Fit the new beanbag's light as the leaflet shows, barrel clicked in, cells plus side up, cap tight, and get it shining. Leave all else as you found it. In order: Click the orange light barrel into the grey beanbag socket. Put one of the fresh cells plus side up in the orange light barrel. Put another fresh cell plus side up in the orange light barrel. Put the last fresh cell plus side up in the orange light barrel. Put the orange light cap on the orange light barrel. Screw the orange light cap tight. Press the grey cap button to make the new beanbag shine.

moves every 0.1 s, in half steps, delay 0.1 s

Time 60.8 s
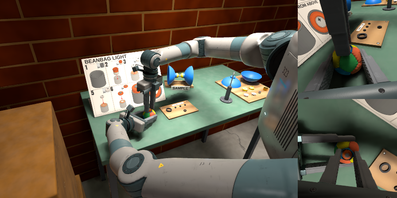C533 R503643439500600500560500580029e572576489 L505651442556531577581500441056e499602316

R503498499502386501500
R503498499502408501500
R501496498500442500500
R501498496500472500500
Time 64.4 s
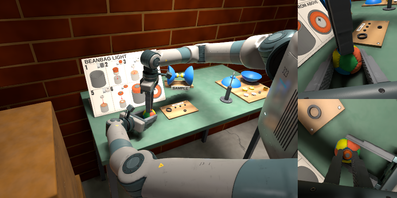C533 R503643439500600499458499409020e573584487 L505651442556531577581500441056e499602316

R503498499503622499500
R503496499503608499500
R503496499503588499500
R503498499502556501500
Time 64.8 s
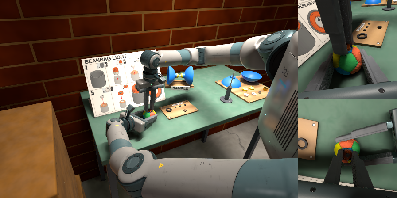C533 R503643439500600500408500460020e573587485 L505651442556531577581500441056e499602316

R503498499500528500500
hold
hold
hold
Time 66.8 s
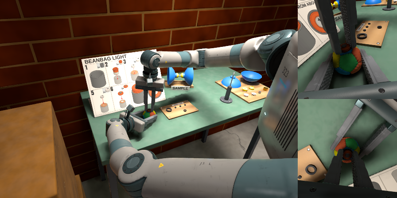C533 R503643439500600500402500518020e573590484 L505651442556531577581500441056e499602316

hold
hold
R503496499500502500510
R503498497500502500509
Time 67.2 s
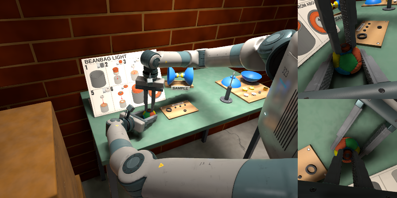C533 R503643439500600500402500518020e573590484 L505651442556531577581500441056e499602316

hold
R501498496
R501498498500486500500
R501498498500462500500
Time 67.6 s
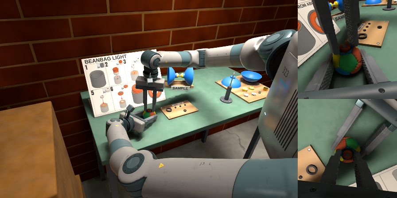C533 R503643439500600500402500519029e573590484 L505651442556531577581500441056e499602316

R503498499500432500500
R501496496500404500500
R501496496500388500500
R501498498500380500500
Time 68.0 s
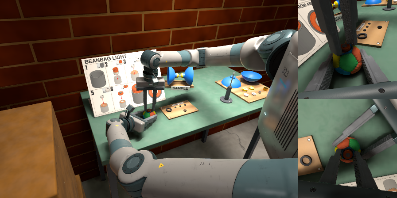C533 R503643439500600500401500485029e573589485 L505651442556531577581500441056e499602316

R500498500500376500500
R503498499500376500500
R501496498500376500500e497478507
R501496496500376500500
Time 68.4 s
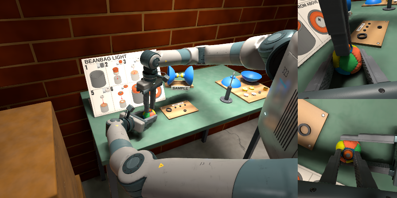C533 R503643439500600500437500422029e573586486 L505651442556531577581500441056e499602316

R501498496500376500500
R501498496499376502500
R503498499499376502500
R503496499500376500500
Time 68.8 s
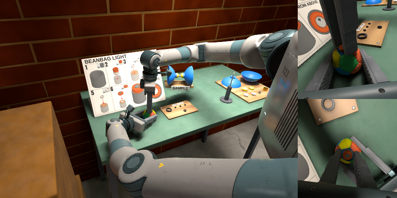C533 R503643439500600500507500400029e572582487 L505651442556531577581500441056e499602316

R503498499500376500500
R501498498500376500500
R501498498500376500500
R501496498500376500500
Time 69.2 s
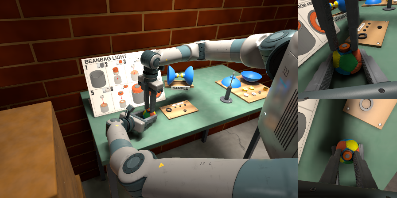C533 R503643439500600500573500432029e572580488 L505651442556531577581500441056e499602316

R501498496500376500500
R501498496500376500500
R501498496500376500500
R503498499500376500500
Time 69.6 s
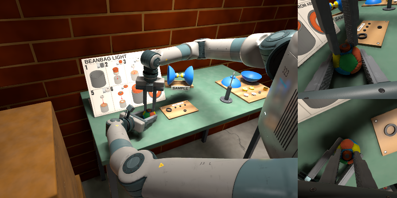C533 R503643439500600500600500500029e572578488 L505651442556531577581500441056e499602316

R503498499500376500500
R501496498500376500500
R501496498500384500500e493484502
R501498498500400500500
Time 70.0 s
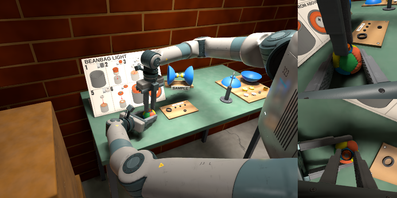C533 R503643439500600500573500568029e572576489 L505651442556531577581500441056e499602316

R503498499500428500500
R503498497500460500500
hold
hold
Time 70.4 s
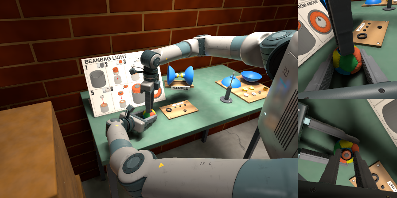C533 R503643439500600500533500594029e572574489 L505651442556531577581500441056e499602316

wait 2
R501498498
hold
R499498497
R499498497502500501482
hold
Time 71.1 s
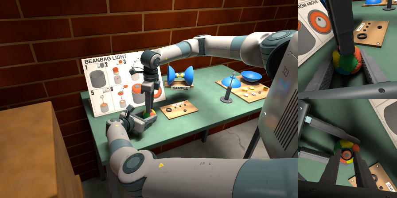C533 R503643439500600499532500595029e572574489 L505651442556531577581500441056e499602316

hold
hold
hold
hold
R501498498500514500500
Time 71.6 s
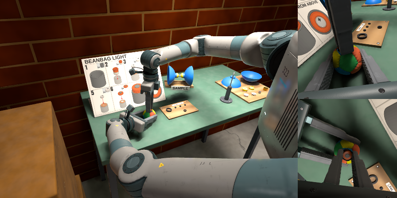C533 R503643439500600500532500595020e571574489 L505651442556531577581500441056e499602316

R501500498500530500500
R501500498500554500500
R503500499500574500500
R503500499500586500500
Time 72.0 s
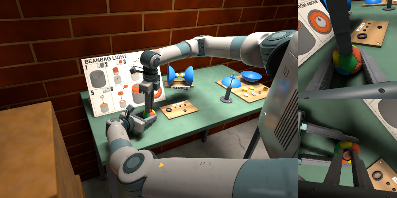C533 R503643439500600500551500586020e571575489 L505651442556531577581500441056e499602316

R501498498500588500500
R501498498502572501500
R501500498502552501500
R501500498502538501500
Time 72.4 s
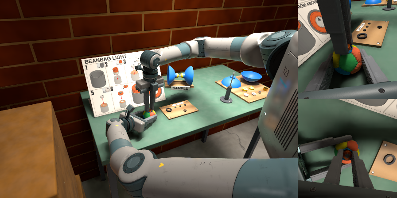C533 R503643439500600500585500553020e571576489 L505651442556531577581500441056e499602316

R501500498500532500500
R501500498500532500500
R501500498500534500500
R501500498502552501500
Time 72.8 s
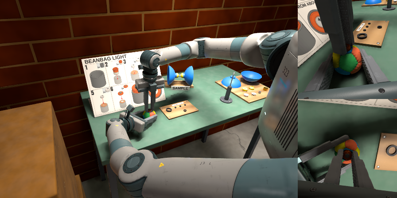C533 R503643439501600500594500534020e571577488 L505652442556531577581500441056e499602316

R501500498502568501500
R501498498502564501500
R501500498499550502500
R501500498499538502500
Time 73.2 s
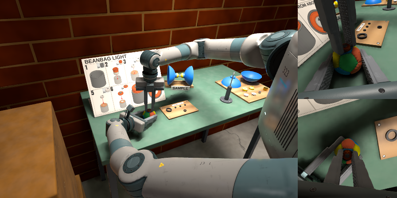C533 R503643439501600500600499499020e571578488 L505651442556531577581500441056e499602316

R501498498501532503500
R501498498502530501500
R499498497502534501500
R499500497500552500500e496502499
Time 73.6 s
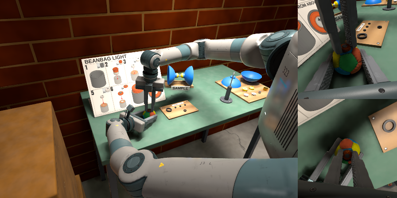C533 R503643439500600500598500480020e572579488 L505651442556531577581500441056e499602316

R501500498500568500500
R501498498501564503500
R500498500501550503500
R500500500502538501500
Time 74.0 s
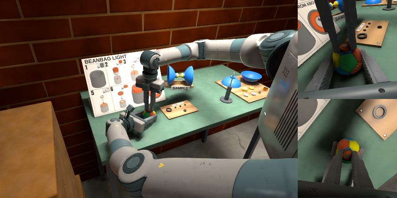C533 R503643439500600500585499447020e572579488 L505651442556531577581500441056e499602316

R501500498502534501500
R501500498502532501500
R501500498502534501500
R500500500500550500500
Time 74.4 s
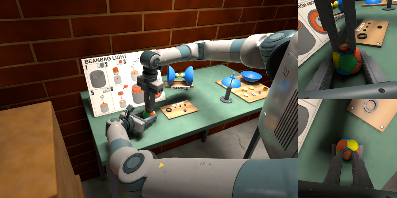C533 R503643439501600500572500430020e572580487 L505651442556531577581500441056e499602316

R500500500500570500500
R502500501502586501500
R503500499502588501500
R503500499502572501500
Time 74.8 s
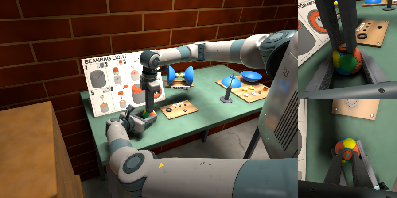C533 R503643439501600499537499407020e572582487 L505651442556531577581500441056e499602316

R502500501502552501500
R500500500502538501500
R500500500502532501500
R502500501502532501500
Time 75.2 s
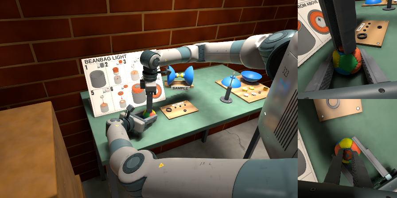C533 R503643439500600499506499400020e572583487 L505651442556531577581500441056e499602316

R503500499502534501500
R503500499502552501500
R503500499502570501500
R503500499502586501500
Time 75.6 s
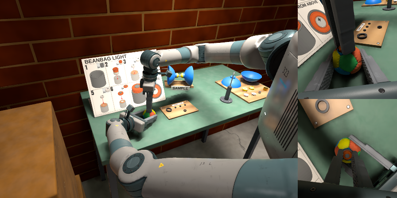C533 R503643439500600500481500402020e572584487 L505651442556531577581500441056e499602316

R503500499500592500500e496508494
R503500499501592498500
R503500499501592498500
R503500499503592499500
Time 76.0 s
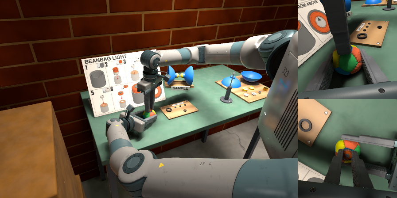C533 R503643439500600499433500426020e573585486 L505651442556531577581500441056e499602316

R503500499502594501500
R503500499502594501500
R503500499500588500500
R503500499500562500500
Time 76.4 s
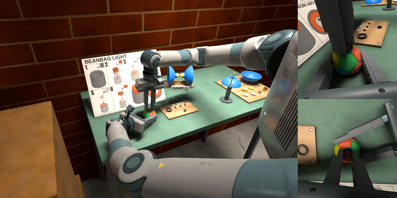C533 R503643439500600500404500473020e573588485 L505651442556531577581500441056e499602316

hold
hold
hold
hold
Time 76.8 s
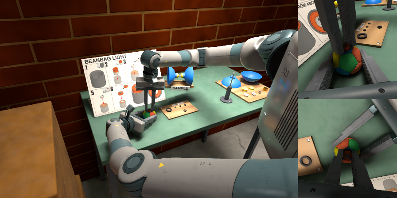C533 R503643439500600500400500493020e573589485 L505651442556531577581500441056e499602316

hold
hold
hold
hold
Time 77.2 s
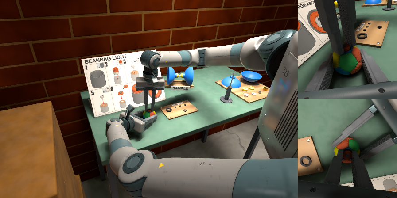C533 R503643439500600500400500493020e573589485 L505651442556531577581500441056e499602316

hold
R501502498
R501504498500502500500
R503506499500508500500
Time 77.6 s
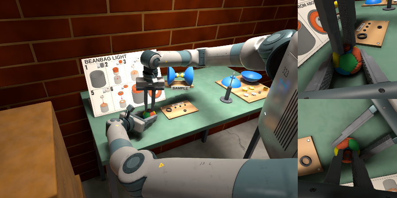C533 R503643439500600500400500493020e573589485 L505651442556531577581500441056e499602316

R503508499500518500500
R503506499503532499500
R503506499503542499500
R501504498502550501500
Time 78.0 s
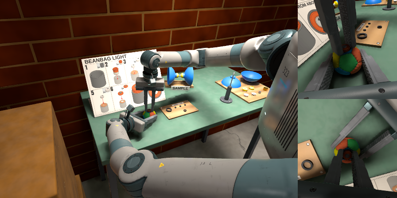C533 R503644439500600500400500507020e573590484 L505652442556531577581500441056e499602316

R501504498500552500500
R503504499500548500500
R503504499500542500500
R503504499500528500500
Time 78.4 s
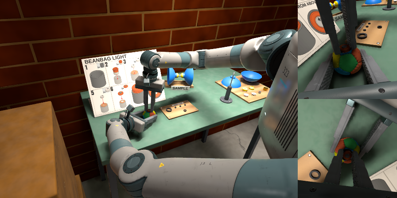C533 R503644439500600500407500536020e573591484 L505652442556531577581500441056e499602316

hold
hold
hold
R503500499
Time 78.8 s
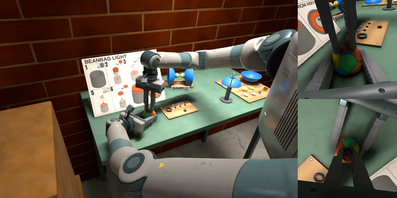C533 R503644439500600499410500544020e573592483 L505652442556531577581500441056e499602316

R503494499502500501510
R503494499502500501508
hold
R501492496500498500500
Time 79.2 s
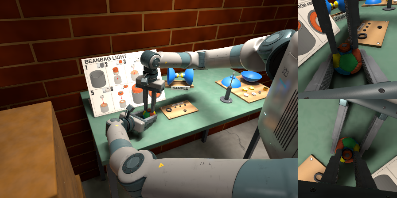C533 R503643439500600500410500544028e573592483 L505651442556531577581500441056e499602316

R501488496
R501482496
R503480499
R503484499
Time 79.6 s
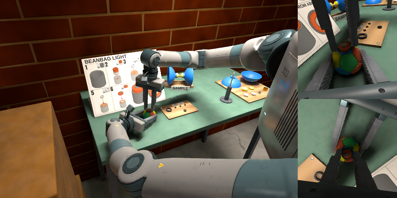C533 R503642439500600500410500544028e573591484 L505651442556531577581500441056e499602316

hold
hold
R501498496500500500472
hold
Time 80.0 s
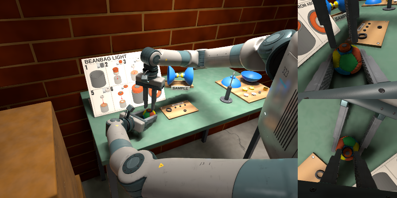C533 R503640439500600500410500544028e573591484 L505651442556531577581500441056e499602316

hold
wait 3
R501500498
R501504498
R501508498
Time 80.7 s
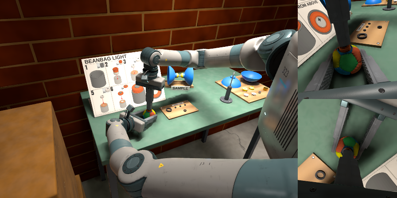C533 R503640439500600500410500544000e573591484 L505651442556531577581500441056e499602316

R503508499
R503508499
R503506499
R501506496
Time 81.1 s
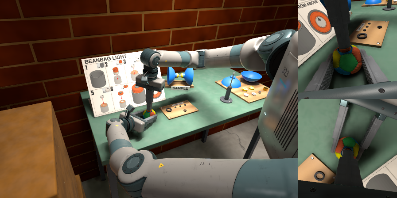C533 R503642439500600500410500543000e573591484 L505651442556531577581500441056e499602316

hold
hold
hold
R503498499
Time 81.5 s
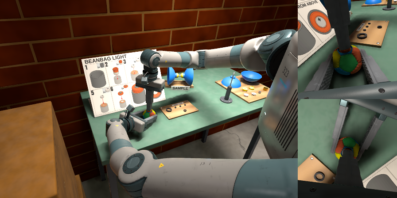C533 R503642439500600500410500544000e573592483 L505652442556531577581500441056e499602316

R503492499
R503490499
R501490496
R501492496
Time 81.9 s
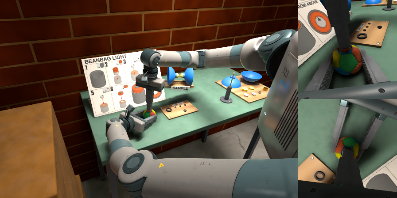C533 R503642439500600500410500544000e573591484 L505651442556531577581500441056e499602316

hold
hold
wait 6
R503502499
R503506499
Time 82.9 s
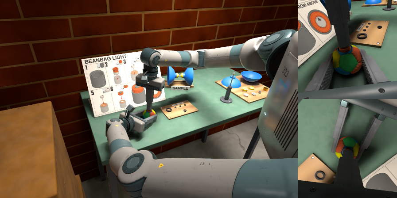C533 R503641439500600500410500544000e573591484 L505651442556531577581500441056e499602316

R503510499
R501510498
hold
hold
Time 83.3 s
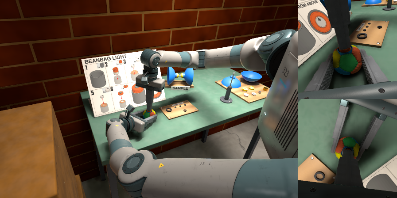C533 R503642439500600500410500544000e573592484 L505652442556531577581500441056e499602316

hold
R503498499
R503492497
R501488496
